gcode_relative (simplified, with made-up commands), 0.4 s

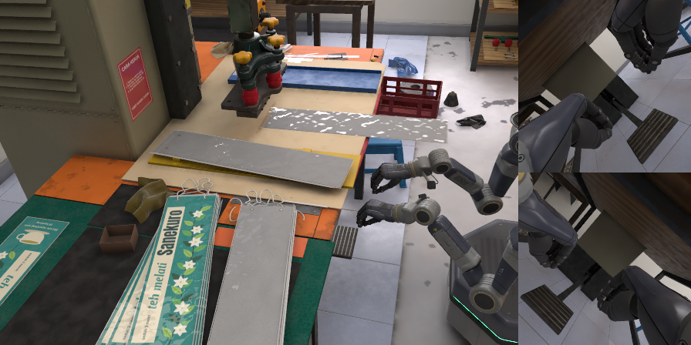R 539 -78 442, 53 7 -85, 82 23 53, 0, tips 15 44 124, 21 53 125, 4 50 125, -12 50 122, -28 53 109. L 558 60 411, 48 -4 -87, -83 29 -47, 0, tips 14 -43 124, 21 -52 126, 4 -50 125, -12 -51 122, -27 -53 109. Base. Camera 422 1336 1580, 29 -75 -59, -95 -30 -9

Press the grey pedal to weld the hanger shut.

T1 G91 G1 X53.4 Y26.3 Z-101.5 A-2.9 B19.2 C9.2 S0.0
T1 M100 (thumb) -0.5 -4.1 1.7
T1 M100 (index) 0.6 2.5 1.8
T1 M100 (middle) 0.0 1.2 1.4
T2 G91 G1 X40.0 Y-8.3 Z-80.9 A1.5 B17.1 C-7.0 S0.0
